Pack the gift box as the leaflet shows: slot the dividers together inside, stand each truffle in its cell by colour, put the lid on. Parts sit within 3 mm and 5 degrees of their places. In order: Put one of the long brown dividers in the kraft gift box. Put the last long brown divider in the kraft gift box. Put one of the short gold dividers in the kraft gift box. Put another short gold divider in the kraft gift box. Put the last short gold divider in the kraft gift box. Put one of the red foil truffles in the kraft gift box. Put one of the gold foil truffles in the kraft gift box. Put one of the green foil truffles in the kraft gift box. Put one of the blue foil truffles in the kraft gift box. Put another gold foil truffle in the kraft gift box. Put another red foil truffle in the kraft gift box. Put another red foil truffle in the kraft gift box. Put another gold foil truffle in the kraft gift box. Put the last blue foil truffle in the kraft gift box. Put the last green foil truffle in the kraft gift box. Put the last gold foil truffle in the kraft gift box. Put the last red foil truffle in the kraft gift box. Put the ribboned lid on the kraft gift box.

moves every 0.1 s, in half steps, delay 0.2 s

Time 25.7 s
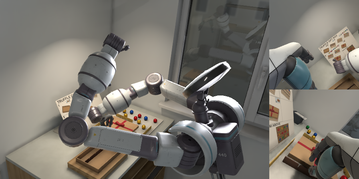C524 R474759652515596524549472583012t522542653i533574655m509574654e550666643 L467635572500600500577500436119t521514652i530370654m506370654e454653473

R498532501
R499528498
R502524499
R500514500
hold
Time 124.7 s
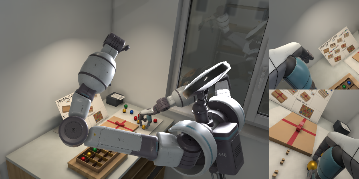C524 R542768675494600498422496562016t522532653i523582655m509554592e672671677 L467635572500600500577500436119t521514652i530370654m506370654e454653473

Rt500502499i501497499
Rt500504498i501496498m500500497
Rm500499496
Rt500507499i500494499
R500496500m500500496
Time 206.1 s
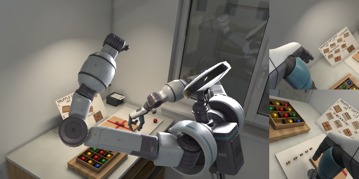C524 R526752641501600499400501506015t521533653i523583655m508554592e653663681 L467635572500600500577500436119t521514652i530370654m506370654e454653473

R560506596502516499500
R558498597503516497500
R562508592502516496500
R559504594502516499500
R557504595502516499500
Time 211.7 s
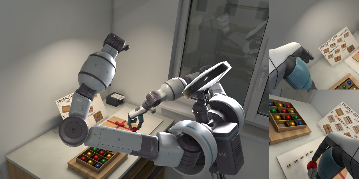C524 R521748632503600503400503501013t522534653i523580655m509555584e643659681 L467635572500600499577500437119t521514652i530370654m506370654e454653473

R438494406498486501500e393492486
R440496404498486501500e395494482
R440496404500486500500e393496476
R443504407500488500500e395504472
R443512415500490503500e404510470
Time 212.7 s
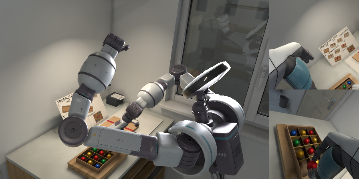C524 R491749588502600504402503480013t522534653i523580655m509555584e591659671 L467635572500600500577500436119t521514652i530370654m506370654e454653473

hold
hold
R498514501500498500500
R497526503
R498534504
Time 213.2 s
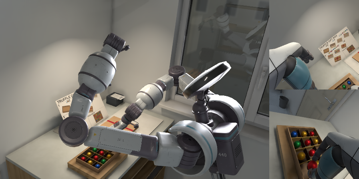C524 R490750586501600504402502480013t522534653i523580655m509555584e590660671 L467634572500600500577500436119t521514652i530370654m506370654e454653473

R500530503
R500526500
R500520500t502505499m500500499
R500514500
hold
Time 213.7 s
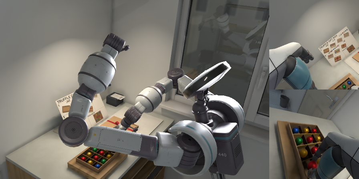C524 R490757587501600504402502479013t522534653i523580655m509555584e589665671 L467635572500600500577500436119t521514652i530370654m506370654e454653473

R500500500
hold
Rt500504499i500496499
Rt500501500i500499500
Rt500499500i500501500
hold
Rt500499500i500501500
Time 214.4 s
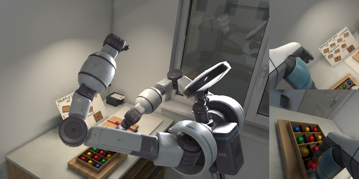C524 R490759587501600504402502479014t523534653i523581655m509555583e589667671 L467635572500600500577500436119t521514652i530370654m506370654e454653473

Rt500499500i500501500
Ri500502500m500500503
Rt499500500
hold
Ri499501500m500500503
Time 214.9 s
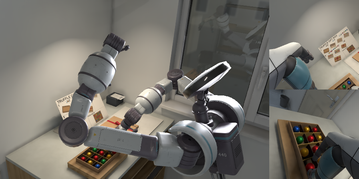C524 R490759587501600504402502479015t522533653i523582655m509555584e589667671 L467635572500600500577500436119t521514652i530370654m506370654e454653473

hold
R500496500
R500478503500502500500m500500501
R499458508500506500500m500500501e504466499
R501454520500518500500m500500502
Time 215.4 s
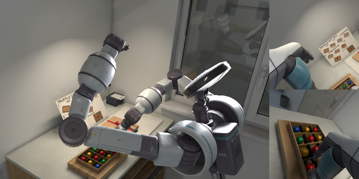C524 R490758587501600504402502479016t522533653i523583655m509555588e589667671 L467635572500600500577500436119t521514652i530370654m506370654e454653473

R502466534500530500500m500500503
R503482544500538500500
R504496549500540500500i500499500m500500503
R502504547501540502500
R501504546503540500500
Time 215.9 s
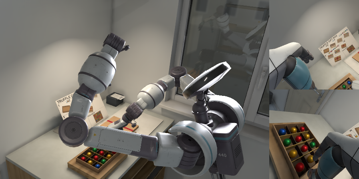C524 R490750595502600503400502502016t522533653i523584655m509554591e592662672 L467634572500600500577500436119t521514652i530370654m506370654e454653473

R501504546503540500500
R502502547503540500500
R502504547503540500500e500502500
R502504547503542500500e497500500
R502504547503542500500e493502498
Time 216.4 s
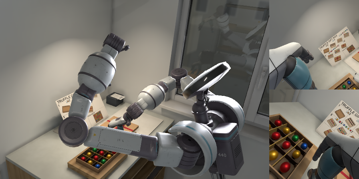C524 R491750607502600503407501537015t522533653i523583655m509554592e595665674 L467635572500600500577500436119t521514652i530370654m506370654e454653474

R504506546503540500500e493508498
R501502546503540500500e493506498
R501502546501540502500e492504496
R502504547501540502500
R502504547503540500500
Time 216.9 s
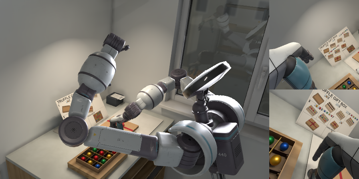C524 R492751619502600502427500568015t522533653i523583655m509554592e594666673 L467634572500600500577500436119t521514652i530370654m506370654e454653473

R501502546502540499500
R500502547502540499500
R502504547503540500500
R502504547503540500500
R502504547503542500500
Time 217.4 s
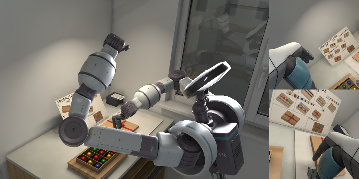C524 R493752632502600502456499590015t522533653i523583655m509554592e593668673 L467634572500600500577500436119t521514652i530370654m506370654e454653473

R501502546502540499500
R501502546502540499500
R501502546501540502500
R502504547501540502500
R502504547503540500500e488502494
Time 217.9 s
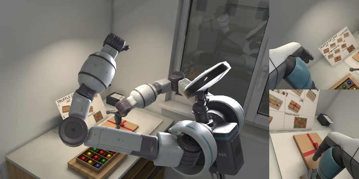C524 R493752644502600502492498600015t522533653i523583655m509554592e590671672 L467634572500600500577500436119t521514652i530370654m506370654e454653473

R502502547502540499500e480480491
R501502546502540499500e473458486
R502502547503540500500e476458486
R502502553501540502500e480466488
R503512564500536500500e488476492
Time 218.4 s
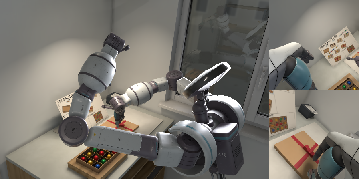C524 R494753656502600502528498596015t522533653i523583655m509554592e587669670 L467634572500600500577500436119t521514652i530370654m506370654e454653473

R504516577500528500500e495492497
R504516569500516500500
R505516547500508500500
R502508524503502500500
hold
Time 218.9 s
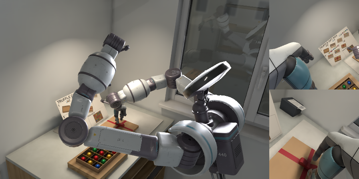C524 R495757672502600501551498586015t522533653i523583655m509554592e585664669 L467635572500600500577500436119t521514652i530370654m506370654e454653473

hold
hold
R502520499
R504538499
R504544499
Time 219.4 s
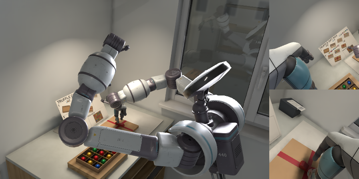C524 R495757674502600502551497586015t522533653i523583655m509554592e585665669 L467634572500600500577500436119t521514652i530370654m506370654e454653473

R500534500501500502500
R500520500
hold
hold
R500502500
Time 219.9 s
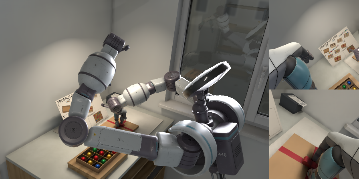C524 R496765674501600503551497586015t522533653i523583655m509554592e584670669 L467635572500600500577500436119t521514652i530370654m506370654e454653473

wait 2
Rt500504500i501495500
Rt500505500i501494500
Ri501493500
Rt500506500i501494500
Rt500505500i500499500
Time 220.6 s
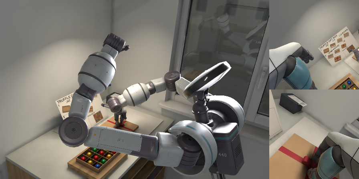C524 R496765674501600503551497586010t522536654i524578655m509554592e584670669 L467635572500600500577500436119t521514652i530370654m506370654e454653473

Rt500506499
Rt500502499i500496499
Rt500505498i501491498m500500499
Rt500507498i501488497m500499496
hold
Ri501491497m500500496
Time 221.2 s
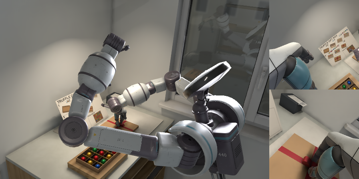C524 R496766674501600503551497586006t522539653i524575655m509554592e584670669 L467635572500600500577500436119t521514652i530370654m506370654e454653473

Rm500500496
Ri501492498m500500496
hold
Rm500500496
R500490500
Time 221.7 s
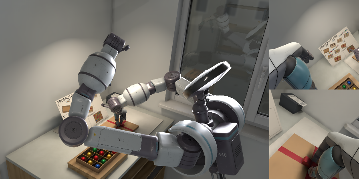C524 R496766674501600503551497586005t522539653i524575655m509554585e584670669 L467634572500600500577500436119t521514652i530370654m506370654e454653473

R500468500m500500496
R496442493500496500500
R495422478500488500500m500501497
R490430459500478500500
R483454439500470500500
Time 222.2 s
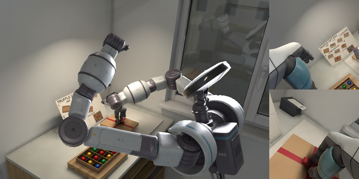C524 R496758673501600503550497587005t521539653i524575655m509554581e585667669 L467635572500600500577500436119t521514652i530370654m506370654e454653473

R479480427499464498500
R478492422499460498500e488480492
R479494424500460500500e488482492
R481494423500462500500e488484492
R481492423500462500500e483486488
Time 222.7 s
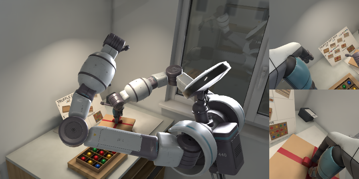C524 R491749656501600503521497598006t521539653i524575655m509555579e585659668 L467635572500600500577500436119t521514652i530370654m506370654e454653473

R480492421498460501500e483488488
R479494424498460501500e487486490
R479496424498462501500
R479492424498462501500
R481494423498462501500
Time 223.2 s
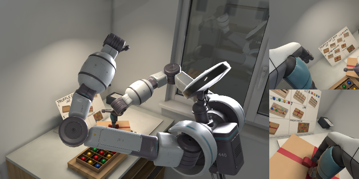C524 R485747636499600503486497599006t521539653i524575655m509555579e580655665 L467634572500600500577500436119t521514652i530370654m506370654e454653473

R481492426498460501500
R479494424498460501500
R479494424499462498500
R479492424500462500500
R478492422498460501500
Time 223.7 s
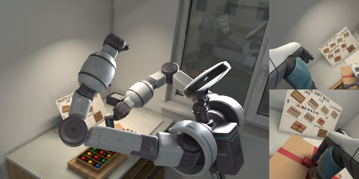C524 R480746616498600503453497588006t521539653i524575655m509555579e575653662 L467634572500600500577500436119t521514652i530370654m506370654e454653473

R479494424498460501500
R481494423497462500500e478492482
R480494421498462501500e476490481
R477500418498464501500e470498476
R476508411498472501500e459508469
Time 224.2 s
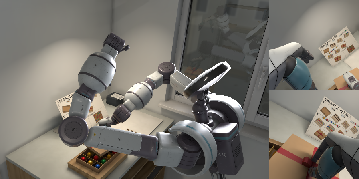C524 R474744596498600502425497566006t521539653i524575655m509555579e569651657 L467635572500600500577500436119t521514652i530370654m506370654e454653473

R478516420497482500500e457512466
R483516441e464514472
R489508468498498501500t502508498m500501500
R499506486
hold
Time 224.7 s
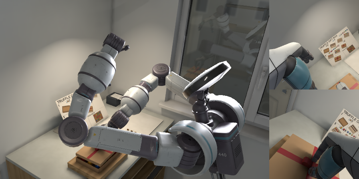C524 R468746577498600502414498552006t521539653i524575655m509555579e559652649 L467635572500600500577500436119t521514652i530370654m506370654e454653473

hold
hold
R498502501
R498508501498502501500
R498512501
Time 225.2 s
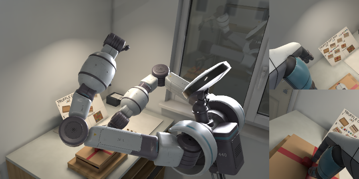C524 R468747576497600501414497552006t522539653i524575655m509556579e558653648 L467634572500600500577500436119t521514652i530370654m506370654e454653473

R501512502498502501500
R500510503500502500500
R500510500500502500500
R499512498
R500512500
